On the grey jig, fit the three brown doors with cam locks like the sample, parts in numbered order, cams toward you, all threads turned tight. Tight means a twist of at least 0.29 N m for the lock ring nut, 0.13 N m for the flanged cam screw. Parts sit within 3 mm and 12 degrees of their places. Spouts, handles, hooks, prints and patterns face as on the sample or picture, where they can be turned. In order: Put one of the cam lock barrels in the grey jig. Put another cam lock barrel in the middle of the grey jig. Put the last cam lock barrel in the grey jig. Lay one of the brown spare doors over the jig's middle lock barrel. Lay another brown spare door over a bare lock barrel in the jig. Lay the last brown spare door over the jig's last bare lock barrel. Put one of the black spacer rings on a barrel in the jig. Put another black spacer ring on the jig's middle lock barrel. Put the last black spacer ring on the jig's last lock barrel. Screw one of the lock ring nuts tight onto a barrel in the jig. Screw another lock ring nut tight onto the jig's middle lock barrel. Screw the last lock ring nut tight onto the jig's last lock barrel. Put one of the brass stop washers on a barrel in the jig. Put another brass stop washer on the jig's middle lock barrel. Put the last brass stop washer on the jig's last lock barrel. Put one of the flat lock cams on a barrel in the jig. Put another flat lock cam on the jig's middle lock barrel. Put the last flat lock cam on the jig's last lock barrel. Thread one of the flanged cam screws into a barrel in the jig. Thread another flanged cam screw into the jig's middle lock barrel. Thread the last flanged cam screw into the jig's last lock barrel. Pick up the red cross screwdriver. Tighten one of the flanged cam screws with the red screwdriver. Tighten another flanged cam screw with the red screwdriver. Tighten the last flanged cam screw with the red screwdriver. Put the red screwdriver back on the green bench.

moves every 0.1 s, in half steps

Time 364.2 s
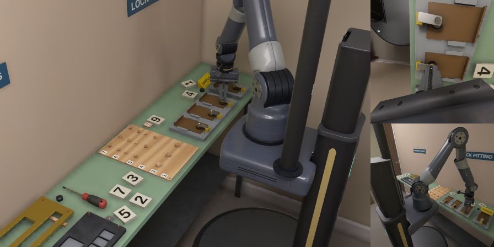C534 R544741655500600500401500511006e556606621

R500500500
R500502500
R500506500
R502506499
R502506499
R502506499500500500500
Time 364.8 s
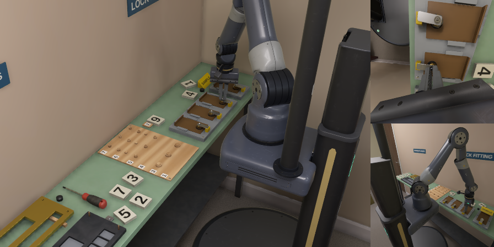C534 R544742655500600500401500511006e556606622

R500500500
hold
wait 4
R500500497500544500500
R502502499500588500500
R502502499500604500500
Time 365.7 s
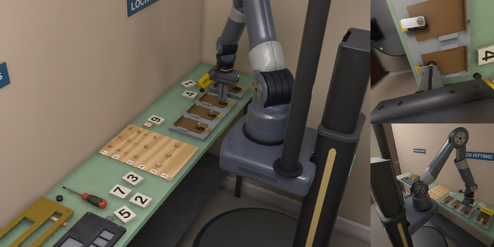C534 R545742655500600500414500550006e556606622

R502502499499604498500
R500502497499606498500
R500502497500606500500
R500502497500606500500
R500502497500604500500
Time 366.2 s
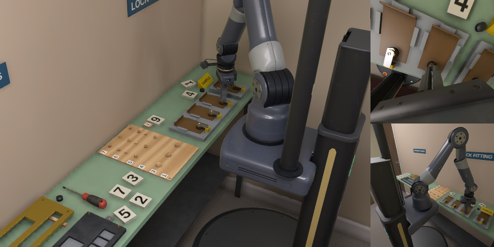C534 R545742655500600500493500600006e556606621

R500502497500606500500
R499502498500606500500
R499502498499606498500
R499502498499608498500
R499502498500608500500
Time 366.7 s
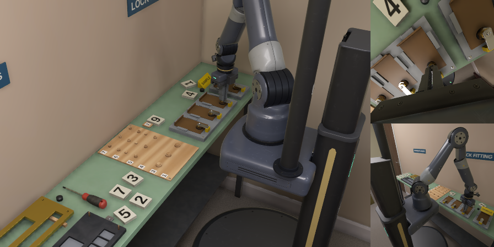C534 R545742654500600500580500560006e556606621

R499502498500606500500
R499502498500606500500
R497502500500606500500
R498502501500604500500
R498502501499606498500
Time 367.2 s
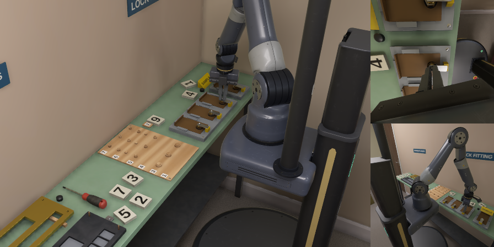C534 R544742654500600500595500467006e556606621

R498502501499608498500
R498502501502606499500
R500502500502604499500
R501502502500606500500
R501502502500604500500
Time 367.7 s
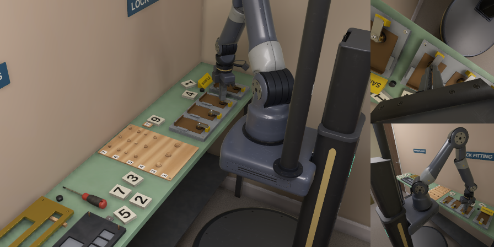C534 R544742655499600500525500403006e555606621

R501502502499604498500
R501502502499606498500
R501502502500606497500
R501502502502606499500
R503502500500598500500
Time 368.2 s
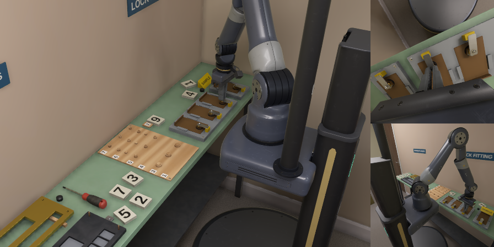C534 R544742655500600500434500425006e555606622

R502502499500562500500
R502502499499522498500
hold
hold
R502502499500500500510
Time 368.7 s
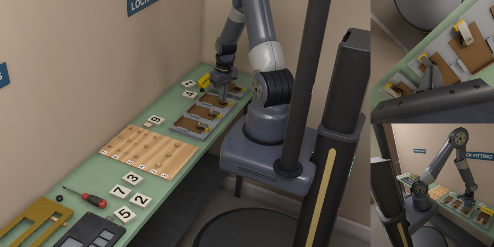C534 R544742655500600500421500439006e555607622

R502502499500500500506
hold
R500502500500498500500
R500500500500490500500
R502498499500452500500
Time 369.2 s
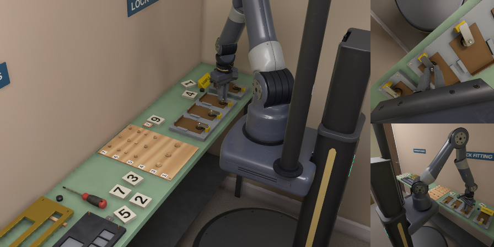C534 R544742655500600500425500433012e556607622

R503496498500408500500
R503496498501388502500
R502496499501384502500
R502498499500386500500
R500500500500384500500
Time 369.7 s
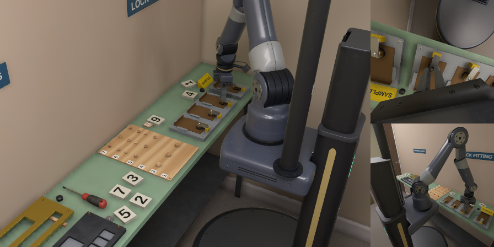C534 R545741655500600500520500402012e556606621

R500500500498384501500
R500498500498386501500
R502498499500384500500
R502500499501382502500
R500500500500382503500
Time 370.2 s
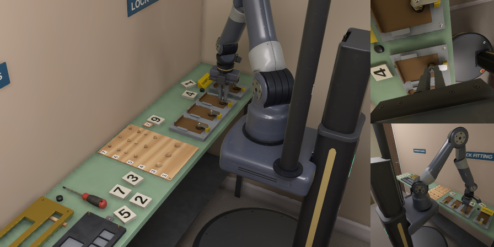C534 R545741655500600500596500471012e556606621

R500500500498384501500
R500500500500384500500
R502500499500386500500
R502498499500386500500
R500498500501382502500
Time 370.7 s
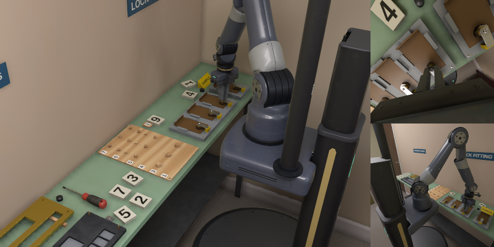C534 R545741655500600500570500571012e556606621

R499500498500384503500
R502500499500386500500
R502500499500386500500
R500498500500384500500
R500498500500386500500
